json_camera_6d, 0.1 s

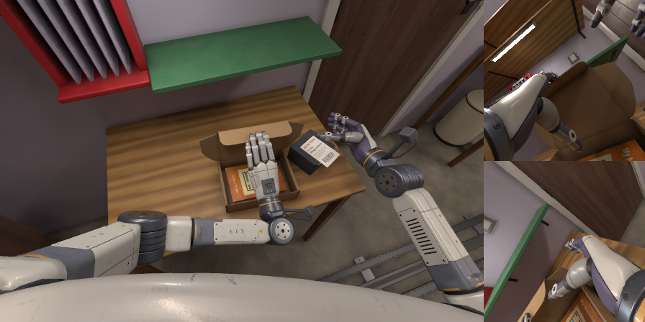R 239 -98 648, -84 -37 39, 54 -54 64, 96, tips 15 -12 123, 21 106 124, 4 106 125, -13 107 122, -28 104 102. L 58 -18 691, -20 -59 78, 7 79 61, 96, tips 15 29 113, 21 -123 113, 4 -123 114, -13 -123 112, -29 -119 91. Base. Head 3 57. Camera 731, 0 -55 -84
{"right": {"position": [0.239, -0.098, 0.648], "rotation": [0.030, -0.751, -0.659, 0.537, -0.544, 0.645], "gripper": 0.096, "thumb": [0.015, -0.012, 0.123], "index": [0.021, 0.106, 0.124], "middle": [0.004, 0.106, 0.125], "ring": [-0.013, 0.107, 0.122], "little": [-0.028, 0.104, 0.102]}, "left": {"position": [0.058, -0.018, 0.691], "rotation": [0.978, -0.178, 0.112, 0.073, 0.785, 0.615], "gripper": 0.096, "thumb": [0.015, 0.029, 0.113], "index": [0.021, -0.123, 0.113], "middle": [0.004, -0.123, 0.114], "ring": [-0.013, -0.123, 0.112], "little": [-0.029, -0.119, 0.091]}, "base": [0.000, 0.000, 0.000], "head": [0.055, 0.993]}

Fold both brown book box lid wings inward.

{"right": {"position": [0.239, -0.098, 0.648], "rotation": [0.030, -0.751, -0.660, 0.537, -0.545, 0.645], "gripper": 0.096, "thumb": [0.015, -0.012, 0.123], "index": [0.021, 0.106, 0.124], "middle": [0.004, 0.106, 0.125], "ring": [-0.013, 0.107, 0.122], "little": [-0.028, 0.104, 0.102]}, "left": {"position": [0.058, -0.002, 0.708], "rotation": [0.978, -0.177, 0.115, 0.089, 0.840, 0.535], "gripper": 0.096, "thumb": [0.015, 0.029, 0.113], "index": [0.021, -0.111, 0.119], "middle": [0.004, -0.122, 0.115], "ring": [-0.013, -0.120, 0.113], "little": [-0.028, -0.119, 0.091]}, "base": [0.000, 0.000, 0.000], "head": [0.055, 0.993]}
